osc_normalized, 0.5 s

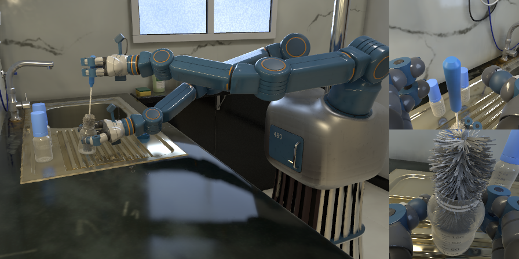R 830 -164 51, 99 0 -11, 0 -100 6, 41, tips 0 -31 115, 15 31 117, -15 33 117. L 795 -156 272, 86 -52 -2, -52 -86 -4, 59, tips 0 42 112, 16 -40 114, -15 -40 113. Camera 950 920 402, -40 -87 -30, -91 42 0

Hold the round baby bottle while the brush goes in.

[0.008, 0.000, -0.001, 0.006, 0.013, 0.000, 0.54, 0.000, 0.000, 0.000, 0.000, 0.000, 0.000, 0.000, 0.000, 0.000, -0.086, 0.072, 0.007, 0.000, 0.000, 0.000, -0.04, 0.000, 0.000, 0.000, 0.000, 0.000, 0.000, 0.000, 0.000, 0.000]
